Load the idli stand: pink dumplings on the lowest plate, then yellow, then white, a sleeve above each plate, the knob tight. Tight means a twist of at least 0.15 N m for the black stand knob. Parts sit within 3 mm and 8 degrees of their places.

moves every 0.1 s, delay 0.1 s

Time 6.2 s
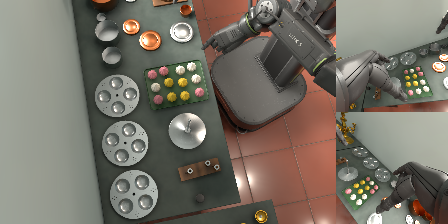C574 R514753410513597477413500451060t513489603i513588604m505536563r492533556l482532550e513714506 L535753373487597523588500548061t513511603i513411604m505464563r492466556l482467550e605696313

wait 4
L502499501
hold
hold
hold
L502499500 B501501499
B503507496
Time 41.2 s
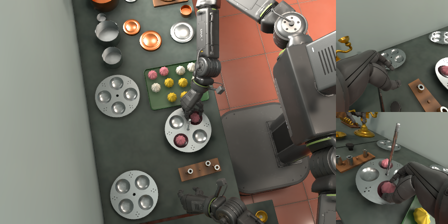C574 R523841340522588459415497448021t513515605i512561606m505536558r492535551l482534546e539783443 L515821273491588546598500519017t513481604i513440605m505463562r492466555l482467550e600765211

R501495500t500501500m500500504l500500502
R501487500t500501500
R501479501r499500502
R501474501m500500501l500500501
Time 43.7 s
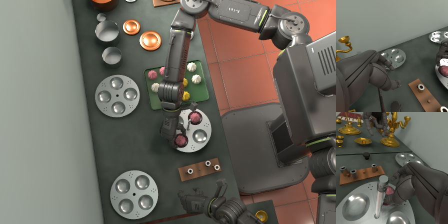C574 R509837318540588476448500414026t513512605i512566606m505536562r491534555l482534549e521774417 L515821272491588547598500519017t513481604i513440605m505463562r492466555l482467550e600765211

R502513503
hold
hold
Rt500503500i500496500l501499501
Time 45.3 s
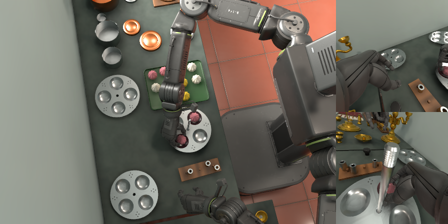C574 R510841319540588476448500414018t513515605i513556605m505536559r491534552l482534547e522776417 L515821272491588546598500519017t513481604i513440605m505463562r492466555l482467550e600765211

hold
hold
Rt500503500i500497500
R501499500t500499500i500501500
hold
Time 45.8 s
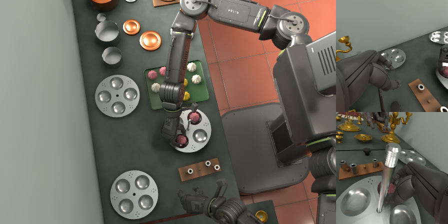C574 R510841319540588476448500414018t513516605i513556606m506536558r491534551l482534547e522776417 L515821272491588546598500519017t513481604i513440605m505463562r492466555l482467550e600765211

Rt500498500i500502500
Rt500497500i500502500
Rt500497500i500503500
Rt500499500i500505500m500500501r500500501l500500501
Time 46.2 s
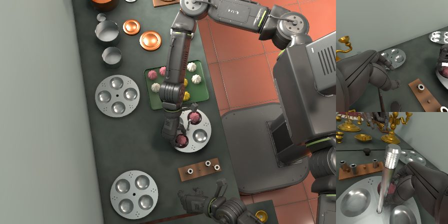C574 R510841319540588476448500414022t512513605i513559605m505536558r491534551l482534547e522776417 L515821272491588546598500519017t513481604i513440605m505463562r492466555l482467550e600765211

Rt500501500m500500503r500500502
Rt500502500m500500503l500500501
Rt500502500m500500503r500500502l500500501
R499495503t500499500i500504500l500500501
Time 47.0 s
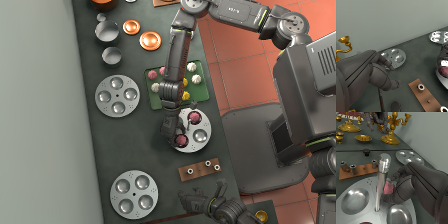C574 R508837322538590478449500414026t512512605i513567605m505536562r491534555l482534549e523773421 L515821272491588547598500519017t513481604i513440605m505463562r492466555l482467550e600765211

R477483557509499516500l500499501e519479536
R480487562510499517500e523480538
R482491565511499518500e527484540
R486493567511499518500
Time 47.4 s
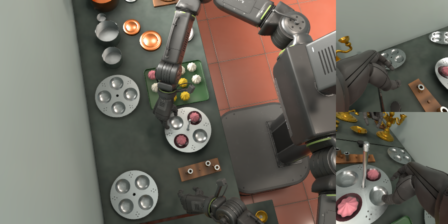C574 R501833337525596485449499414027t512512605i513567605m505536562r492534555l482533550e528768430 L515821273491588547598500519017t513481604i513440605m505463562r492466555l482467550e600765211

R489495568511499518500
R492496568511499518500
R495498569511499518500
R498501569511499518500
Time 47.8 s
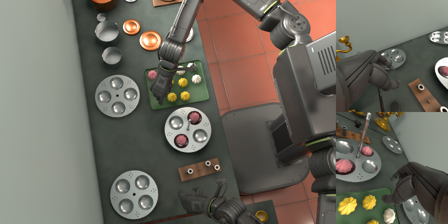C574 R495831362502600498450499413027t512512605i513567605m505536562r492534555l482533550e542766447 L515821273491588547598500519017t513481604i513440605m505463562r492466555l482467550e600765211

R501505568510499517500e548508535
R503512560509499514500
R503518545
R502518528
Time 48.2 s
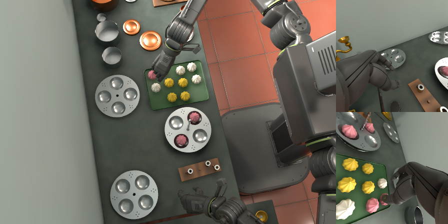C574 R495833383484598508451499413027t512512605i513567605m505536562r492534555l482533550e557769457 L515821273491588546598500519017t513481604i513440605m505463562r492466555l482467550e600765211

R501512514502500502500
hold
hold
hold
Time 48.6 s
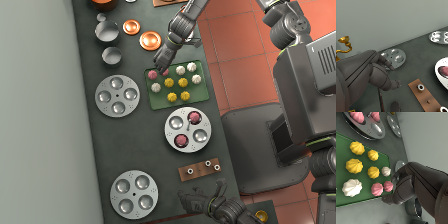C574 R495837388482598510451500413027t512512605i513567605m505536562r492534555l482533550e559770458 L515821273491588546598500519017t513481604i513440605m505463562r492466555l482467550e600765211

hold
R501506499
R501512499
R501519499
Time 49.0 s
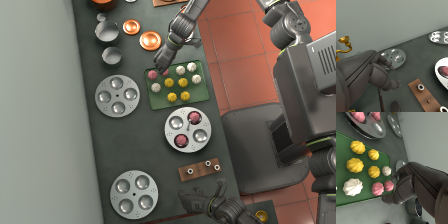C574 R495838388482598510451500413027t512512605i513567605m505536562r492534555l482533550e558770458 L515821273491588546598500519017t513481604i513440605m505463562r492466555l482467550e600765211

R501522500
R501523500
R501520500
R501513500
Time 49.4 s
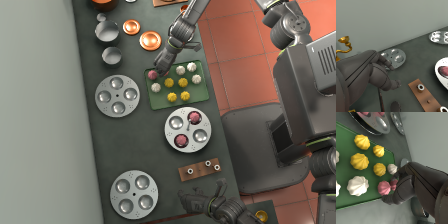C574 R495846388482598510451500413027t512512605i513567605m505536562r492534555l482533550e556772457 L515821273491588546598500519017t513481604i513440605m505463562r492466555l482467550e600765211

hold
R501502500
Rt500503500i500497500
Rt500505500i500495500
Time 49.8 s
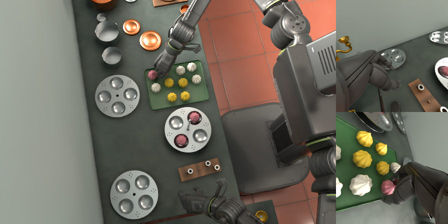C574 R495847388482598510451500413026t512513605i513566605m505536562r492534555l482533550e555772456 L515821273491588546598500519017t513481604i513440605m505463562r492466555l482467550e600765211

Rt500505500i500495500
Rt500505500i500495500
Rt500504500i500494500
Rt500504500i500494500
Rt500503499i500496499
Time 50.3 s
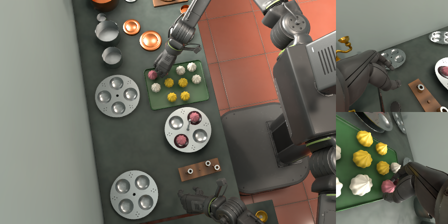C574 R495847388482598510451500413018t512518605i512560606m506536562r492534555l482533550e555772456 L515821273491588546598500519017t513481604i513440605m505463562r492466555l482467550e600765211

Rt501504499i501496499m500500498r500500498l501500498
R501498500t501507499i501494499m500500497
R503488497r500500498
R505475493t500506499m500500498r500500498l500501498
R511460482
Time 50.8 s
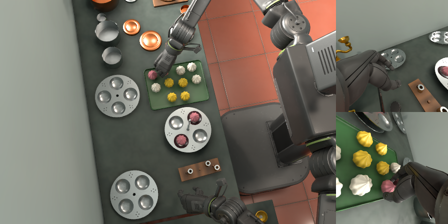C574 R495846387482598510451500413016t513519605i513559606m506536559r492534553l482533548e556772457 L515821273491588546598500519017t513481604i513440605m505463562r492466555l482467550e600765211

R518450471
R524447461e492485495
R528449455
R531453451
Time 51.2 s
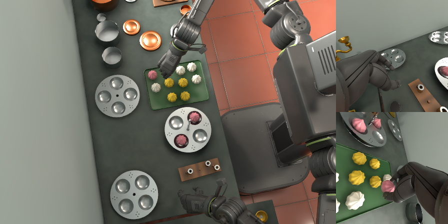C574 R499833380482598510451500413015t513519604i513559606m506536559r492534552l482534547e556769457 L515821273491588546598500519017t513481604i513440605m505463562r492466555l482467550e600765211

R533456448
R534460446m500501499r500501499
R534464443e460471464
R535469441e457468454
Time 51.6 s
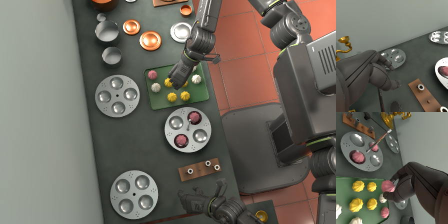C574 R509818364482598511451500413015t513520604i513558606m506537558r492534552l482534547e548763451 L515821273491588546598500519017t513481604i513440605m505463562r492466555l482467550e600765211

R535475438
R534485437
R532497436
R527516440e460498427
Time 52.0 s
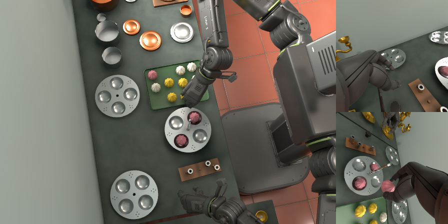C574 R521809341482598511451501413015t513520604i513558606m506537558r492535551l482534546e530752428 L515821273491588546598500519017t513481604i513440605m505463562r492466555l482467550e600765211

R522535448e466514430
R515552461e473531444
R509562474e480543460
R504560486e487542475
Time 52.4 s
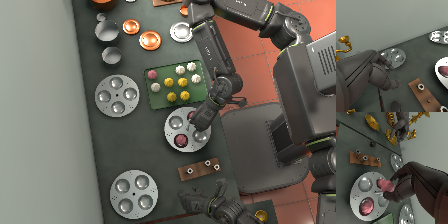C574 R527820325482598511451501413015t513520604i513558606m506537558r492535551l482534546e520759408 L515821272491588546598500519017t513481604i513440605m505463562r492466555l482467550e600765211

R502551494
R501533499
R502518501
hold
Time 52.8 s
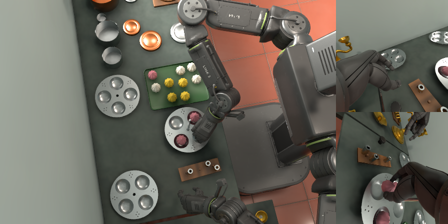C574 R528835322482598511451501413015t513520604i513558606m506537558r492535551l482534546e518768404 L515821272491588546598500519017t513481604i513440605m505463562r492466555l482467550e600765211

hold
hold
hold
hold
hold
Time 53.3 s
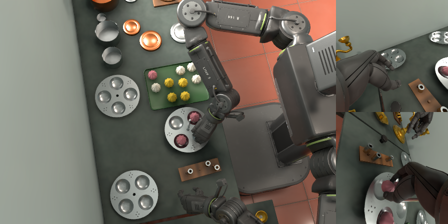C574 R528837322482598510451500413015t513520604i513558606m506537558r492535551l482534546e518769404 L515821272491588547598500519017t513481604i513440605m505463562r492466555l482467550e600765211

R500499502
hold
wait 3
R501504502498500501500
R501509502497500502500
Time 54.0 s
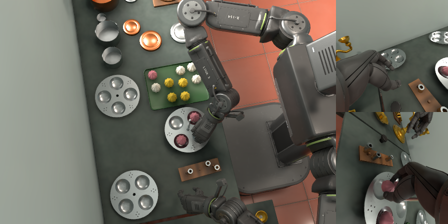C574 R528836322482598510451500413015t513520604i513558606m506537558r492535551l482534546e518769404 L515821272491588547598500519017t513481604i513440605m505463562r492466555l482467550e600765211

R501513502
R501513502498500501500t501503500i500496499
R501509502t500501500i500499500
R501505501t500499500i500501500
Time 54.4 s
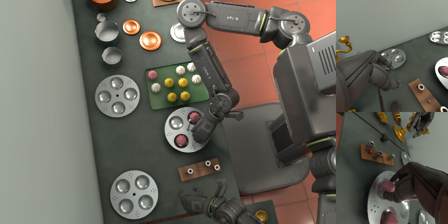C574 R528840323481598508451497413015t513519604i513558606m506537558r492535551l482534546e518773405 L515821272491588547598500519017t513481604i513440605m505463562r492466555l482467550e600765211

Rt500499500i500502500
Rt500498500i500502500
Rt500498500i500502500
Ri500502500
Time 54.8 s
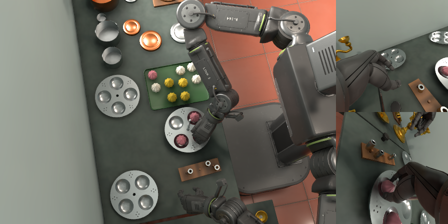C574 R528841323480598507451497413018t513518605i513560606m506537558r492535551l482534546e518773405 L515821272491588547598500519017t513481604i513440605m505463562r492466555l482467550e600765211

Ri500502500m500500502r500500502l500500501
R501498501t500499500i500502500m500499503
R500489500499499498500t500495500i500505500m500499504l500500501
R498478498498498496500r500500502l500500501
R493470492496496490500l500500501
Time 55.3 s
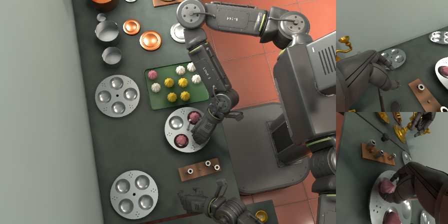C574 R528840322481598507452497412024t512514605i513565606m506536561r492535553l482534548e518772406 L515821272491588547598500519017t513481604i513440605m505463562r492466555l482467550e600765211

R486466485494494484500l500500501e504469511
R476472480493492480500r500499501l500500501
R468480478492491478500
R460491485491491477500
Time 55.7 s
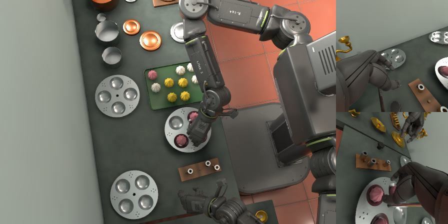C574 R523831318498600502458501409027t512512604i513567606m506536562r492534555l482534549e519763409 L515821272491588546598500519017t513481604i513440605m505463562r492466555l482467550e600765211

R456500495490492478500r500500501
R462511504491494483500l501499501
R473518509493496489500
R486516509
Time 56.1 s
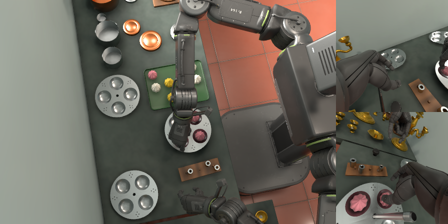C574 R511832315521598494466501406027t512512604i513567606m506536562r492534556l482533550e520766411 L515821272491588547598500519017t513481604i513440605m505463562r492466555l482467550e600765211

R495510506498499498500
hold
hold
hold
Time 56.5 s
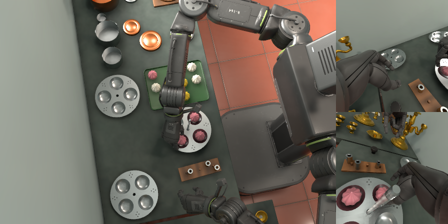C574 R509835317524597492468500405027t512512604i513567606m506536562r492534556l482533550e520769412 L515821272491588547598500519017t513481604i513440605m505463562r492466555l482467550e600765211

hold
R503506503
R504512505
R506517507
R506517507
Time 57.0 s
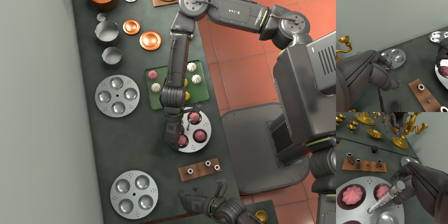C574 R509837318524597492468500405027t512512604i513567606m506536562r492534556l482533550e520770413 L515821272491588547598500519017t513481604i513440605m505463562r492466555l482467550e600765211

R505513505
R503507503
hold
Rt500503500i500497500
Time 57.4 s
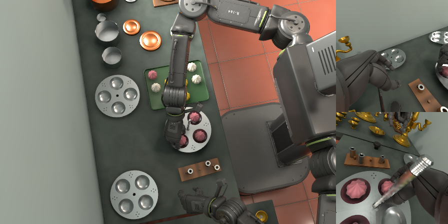C574 R510841319524597492468500405027t512512604i513567606m506536562r492534556l482533550e520772413 L515821272491588546598500519017t513481604i513440605m505463562r492466555l482467550e600765211

Rt500505500i500495500
Ri500494500
Rt500505500i500494500
Rt500504500i500493500
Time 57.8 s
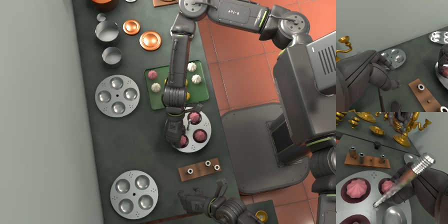C574 R510841319524597492468500405021t513516605i513562606m506536562r492534556l482533550e520772413 L515821272491588546598500519017t513481604i513440605m505463562r492466555l482467550e600765211

Rt500504500i500499500
Rt500501500i500497499
Rt500504499i501493498m500500499r500500498l500500499
Rm500500498l500500498
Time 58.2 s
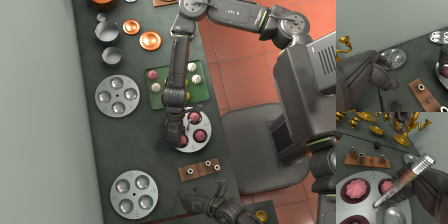C574 R510841319524597492468500405018t513517605i513559606m506536562r492534556l482533550e520772413 L515821272491588546598500519017t513481604i513440605m505463562r492466555l482467550e600765211

R500499499t500505499m500500497r500500497
R500499498l500500498
Rm500500498r500500498
Rr500501498l500501499
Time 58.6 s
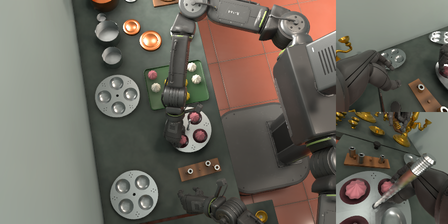C574 R510841319524597492468500405017t513517604i513557605m506536559r492534553l482533548e520772413 L515821272491588546598500519017t513481604i513440605m505463562r492466555l482467550e600765211

hold
hold
Rt500502500i500498500 L502495504
R500499501t500499500i500501500r500499501l500499500 L503494508499502500500
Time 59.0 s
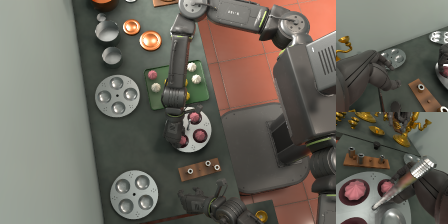C574 R510841318524597492468500405016t513518604i513557605m506536558r492535551l482534547e520772412 L515821273491588546598500519017t513481604i513440605m505463562r492466555l482467550e600765211

Ri500501500 L507505518498505500500
Rt500498500i500502500 L510520528496509499500
R501499501t500498500i500502500 L513533535495512499500
Rt500498500i500502500e499497499 L513538536495513499500
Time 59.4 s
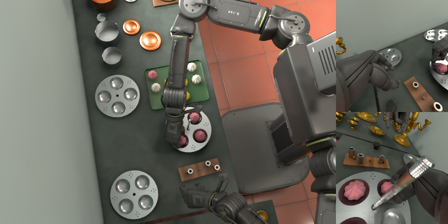C574 R510841318524597492468500405019t513516604i513559605m506536558r492534552l482533547e520772412 L517823278494589545599500513017t513481604i513440605m505463562r492466555l482467550e597765211

Rt500499500i500503500m500500502r500500501l500500501 L510535528496510500500
Ri500503500m500500503r500500502 L507528518
Rm500500503l500500501 L504518509499503500500
R501498501t500498500i500503500r500500502l500500501
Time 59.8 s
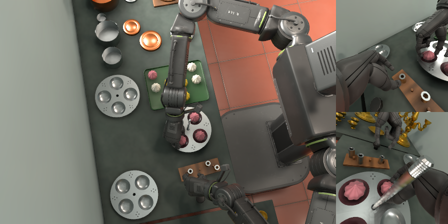C574 R510841318524597491468500405022t512515604i513563605m506536561r492534554l482533548e520771412 L520835287499591541600500502017t513481604i513440605m505463562r492466555l482467550e589769214

R498491505t500497500i499504500m500500501l501500501
R493482511500501500500l501500502
R483476526500502500500i500502500m500500501
R474476540500503500500l500500501
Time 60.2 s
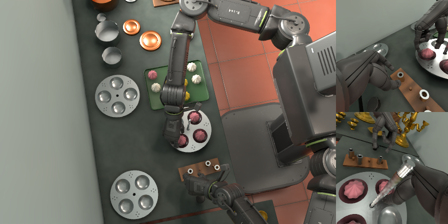C574 R508837321524597491467500406026t512512604i512566605m506536562r492534555l482533550e521770416 L520836287500591541600500502017t513481604i513440605m505463562r492466555l482467550e588770214

R468480553500504500500e518500541
R466484560500505500500e521502542
R467489564500505499500e523502539
R469492566500505499500e523504537
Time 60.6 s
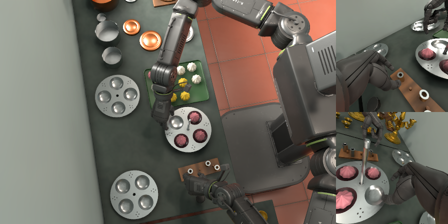C574 R497831339524597490462500407027t512512604i513567605m506536562r492534555l482533550e527770429 L520836287500591541600500502017t513481604i513440605m505463562r492466555l482467550e588770214

R470494567500505500500e523505534
R472495568500505500500e523506530
R474498568500505500500e522505527
R475500569500505500500
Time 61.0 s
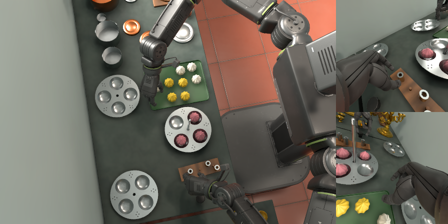C574 R487830361524596488457500410027t512512604i513567605m506536562r492534555l482533550e535771440 L520836287500591541600500502017t513481604i513440605m505463562r492466555l482467550e588770214

R477505569501505500500
R479509567501505500500
R485516554
R490520538
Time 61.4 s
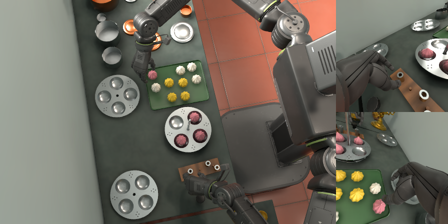C574 R480832382523596487452500412027t512512604i513567605m506536562r492534555l482533550e541774446 L520836287500591541600500502017t513481604i513440605m505463562r492466555l482467550e588770214

R495517521
hold
R500503503
hold
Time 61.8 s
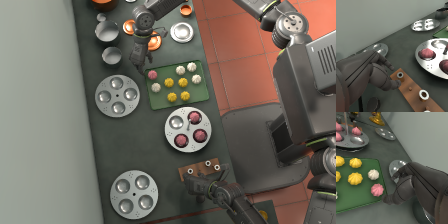C574 R479837387523596487452500412027t512512604i513567605m506536562r492534555l482533550e542776446 L520836287500591541600500502017t513481604i513440605m505463562r492466555l482467550e588770214

hold
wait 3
R501499498
hold
hold
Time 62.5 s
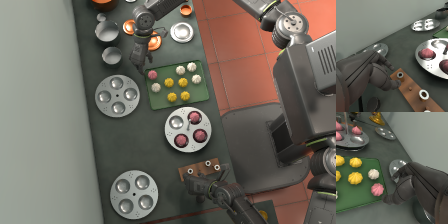C574 R479837387523596488452500412027t512512604i513567605m506536562r492534555l482533550e542776446 L520836287500591541600500502017t513481604i513440605m505463562r492466555l482467550e588770214

hold
hold
R507502496 L498506506
R513507493500500501500 L495513512
R515515492e504502503 L494521512
